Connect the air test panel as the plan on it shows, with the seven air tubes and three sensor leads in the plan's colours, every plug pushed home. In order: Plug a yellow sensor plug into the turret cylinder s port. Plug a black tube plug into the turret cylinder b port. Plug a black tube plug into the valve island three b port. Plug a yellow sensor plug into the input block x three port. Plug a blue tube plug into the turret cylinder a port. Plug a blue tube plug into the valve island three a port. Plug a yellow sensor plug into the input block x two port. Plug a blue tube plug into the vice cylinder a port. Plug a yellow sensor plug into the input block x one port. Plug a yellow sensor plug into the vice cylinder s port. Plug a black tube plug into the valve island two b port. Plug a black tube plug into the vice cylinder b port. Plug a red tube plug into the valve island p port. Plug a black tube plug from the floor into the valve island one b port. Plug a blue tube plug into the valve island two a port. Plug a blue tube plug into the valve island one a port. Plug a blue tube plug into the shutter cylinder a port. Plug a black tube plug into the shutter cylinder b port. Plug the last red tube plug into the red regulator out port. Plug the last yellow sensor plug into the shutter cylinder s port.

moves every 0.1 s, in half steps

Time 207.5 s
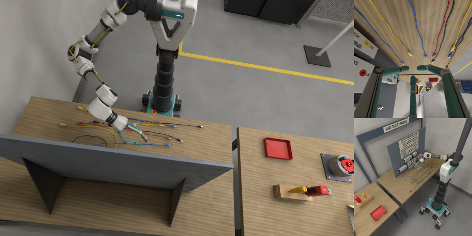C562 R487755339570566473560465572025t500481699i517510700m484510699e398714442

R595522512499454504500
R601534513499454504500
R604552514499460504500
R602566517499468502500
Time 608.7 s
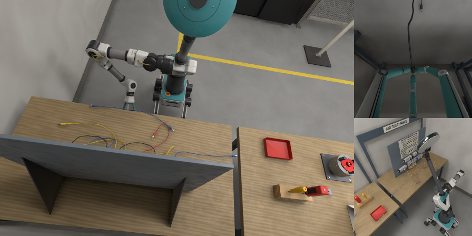C562 R446883430493569428583464457013t500488701i509507698m486508700e395766503

R502472499e500478508
R502464499e498474509
R502456499e501466512
R502450499498500501500e501460516
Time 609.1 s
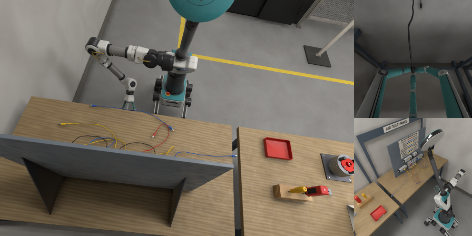C562 R446876429493569428583463457013t500488701i509507698m486508700e395761505

R502442499e502452520
R502436501e501446525
R502430501e502440529
R500422500e502434530
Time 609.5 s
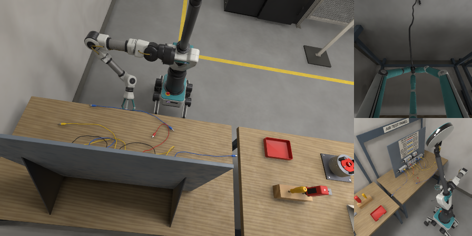C562 R446867429493568427583463458013t500488701i509507698m486508700e396752509

R500428500e502442529
R502434499e503446524
R502440499e502454520
R502448501e504456520
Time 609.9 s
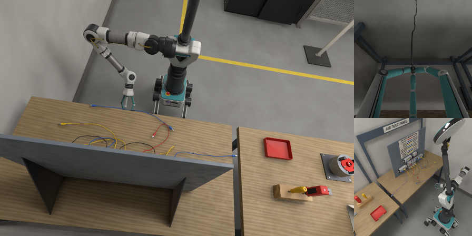C562 R446854429493568427583463457013t500488701i509507698m486508700e396742514

R502446501e502456520
R502450501e501458518
R502446501e504454520
R501444502e504452520
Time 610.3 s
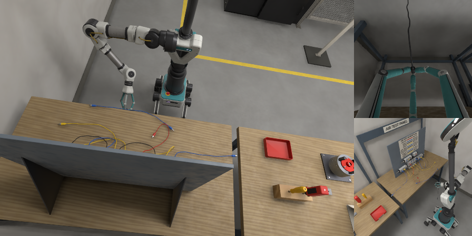C562 R446845429493568427583463458013t500488701i509507698m486508700e397735517

R501444502e504454520
R501442502e503452518
R502444499e503454518
R502442501e503452518
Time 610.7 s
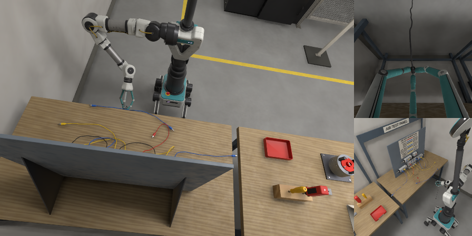C562 R446836429493568427583463457013t500488701i509507698m486508700e397727520

R502440501e503452518
R502442501e502452516
R502446501e502454514
R502444501e502452514
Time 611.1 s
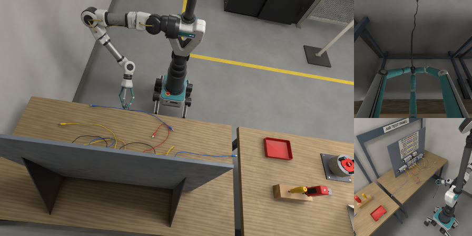C562 R446828429493568427583463457013t500488701i509507698m486508700e397719523

R502442501e502450516
R502444501e502452514
R502448501e501454512
R502448501e501452512
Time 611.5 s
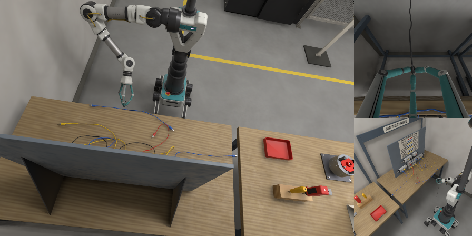C562 R446818429493568427583463457013t500488701i509507698m486508700e398711525

R502444501e501450512
R501448502502500501500e501450512
R501448502e501452512
R502452501e501454510
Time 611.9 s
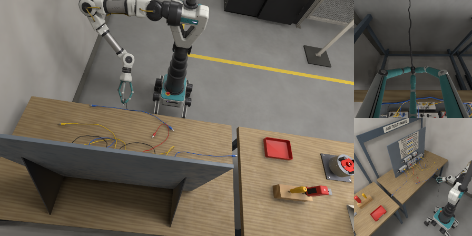C562 R446809429493569428583464457013t500488701i509507698m486508700e398703527

R502448501e501452510
R502448501e501450510
R502446501e501448510
R503444503e501446510
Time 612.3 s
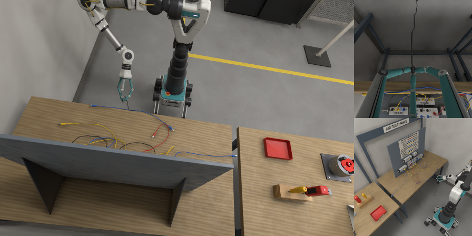C562 R446802430493569428583464457013t500488701i509507698m486508700e398696528

R502444501e500446508
R502444501e500446508
R502446501e500448508
R502448501e500448508
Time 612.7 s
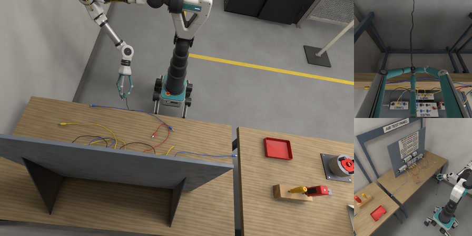C562 R446791430493569428583464457013t500488701i509507698m486508700e399687529

R502452501e502452506
R502458501e501454504
R502466501502500499500
R502474501e501472504
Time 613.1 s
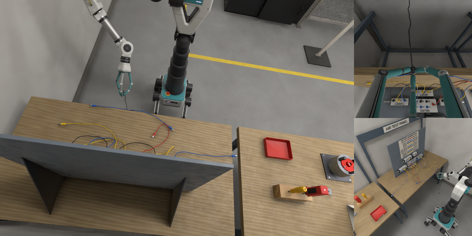C562 R446785430493569428583464457013t500488701i509507698m486508700e399680530

R502482501
hold
hold
hold
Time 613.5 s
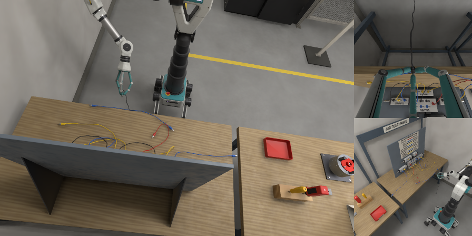C562 R446784430493570429583464457013t500488701i509507698m486508700e399678530

hold
hold
hold
R502488501e499490504
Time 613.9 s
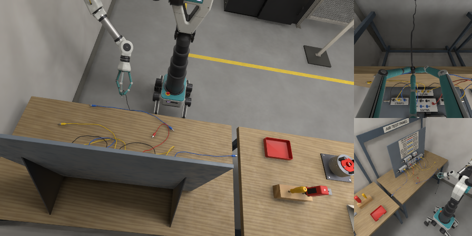C562 R446784430493570429583464457013t500488701i509507698m486508700e399678530

R502472501e500478508
R502454501e499462513
R502446501e501454512
R504446501e501452510
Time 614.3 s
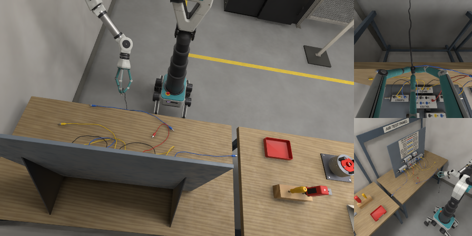C562 R446778430493570429583464457013t500488701i509507698m486508700e399674532

R504452501e502456508
R502466499e502468508
hold
hold
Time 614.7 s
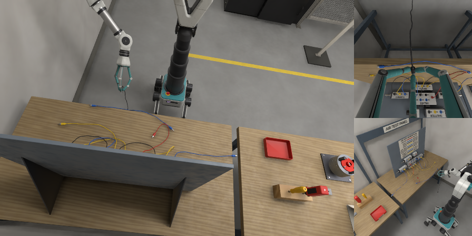C562 R446772430493570429583464457013t500488701i509507698m486508700e400668533

R504496501
hold
hold
R502496501
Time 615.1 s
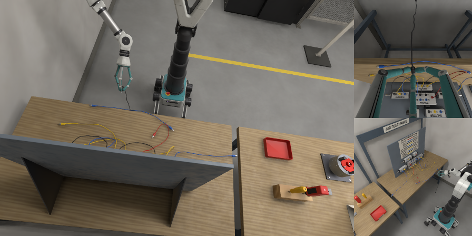C562 R446772430493570429583464457013t500488701i509507698m486508700e400669533

hold
hold
hold
hold
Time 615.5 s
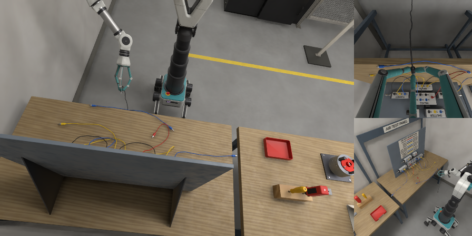C562 R446772430493570429583464457013t500488701i509507698m486508700e400669533

hold
hold
hold
hold
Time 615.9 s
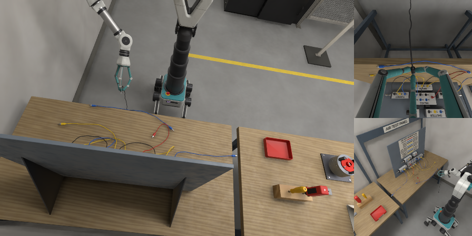C562 R446772430493570429583464457013t500488701i509507698m486508700e400668533

hold
hold
hold
hold
